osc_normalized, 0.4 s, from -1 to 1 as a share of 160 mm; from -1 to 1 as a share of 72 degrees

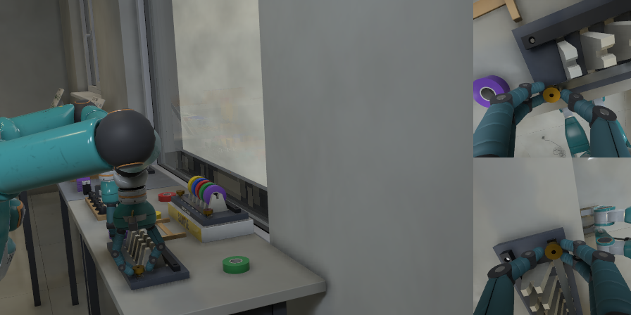R 398 -152 42, 0 0 -100, -98 20 0, 24, tips 0 -21 145, 12 20 146, -12 20 146. L 394 96 44, 0 1 -100, -36 -93 -1, 24, tips 0 22 145, 12 -20 146, -12 -20 146. Base. Camera 181 -1313 487, 36 91 -18, 92 -38 -6

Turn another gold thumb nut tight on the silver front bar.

[0.000, -0.002, 0.001, 0.000, 0.003, 0.464, 0.95, 0.000, 0.083, -0.028, 0.000, -0.058, -0.013, 0.000, -0.060, -0.015, 0.002, 0.004, 0.000, 0.000, 0.001, 0.460, 0.95, 0.000, -0.080, -0.030, 0.000, 0.067, -0.019, 0.000, 0.069, -0.019, 0.000, 0.000, 0.000]
